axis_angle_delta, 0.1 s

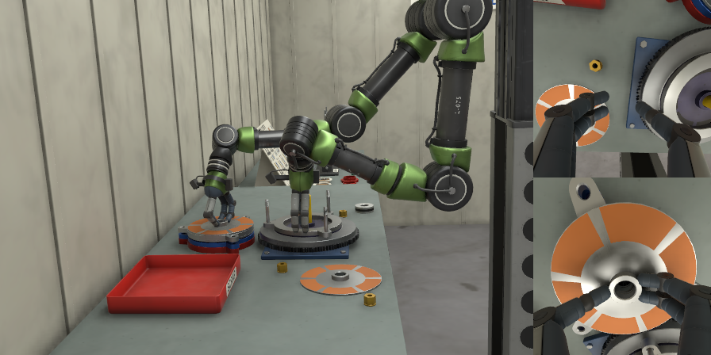R 680 5 51, -1 -2 -100, -26 -97 2, 31, tips 0 -22 128, 12 26 131, -12 26 131. L 439 177 103, 5 -5 -100, 0 -100 5, 36, tips 0 27 145, 12 -26 146, -12 -26 146. Base. Camera 301 1611 519, 15 -97 -20, -99 -14 -6

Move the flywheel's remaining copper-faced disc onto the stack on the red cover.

right position: 0.0 0.0 0.1; rotation: -0.89 0.44 0.12 0.1; gripper: 3.5; thumb: 0.0 -0.3 0.0; index: 0.0 0.3 0.0; middle: 0.0 0.3 0.0
left position: 0.0 0.0 0.0; gripper: 3.6; thumb: 0.0 0.0 0.0; index: 0.0 0.0 0.0; middle: 0.0 0.0 0.0
base: 0.0 0.0 0.0
